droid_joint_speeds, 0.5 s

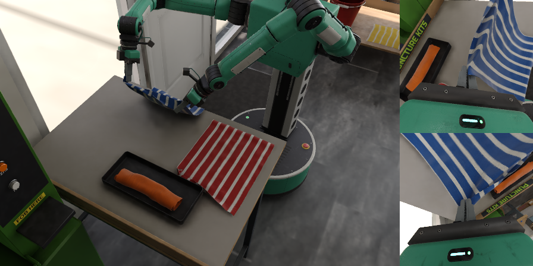R joints 102 64 -90 93 -87 74 -131, 675 -405 1013, 40 17 -90, 27 92 29, 2. L joints 134 -12 -147 90 -12 3 -38, 664 -156 971, 47 -52 -71, -88 -35 -33, 2. Torso joints 538. Base. Camera 1408 500 1941, -54 -39 -75, -59 81 0

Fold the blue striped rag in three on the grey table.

[-0.16, -0.26, -0.14, -0.38, -0.03, -0.26, -0.05, 1.00, -0.46, 0.07, 0.03, -0.43, -0.79, 0.14, 0.45, 1.00, 0.003, 0.000, 0.000, 0.000]
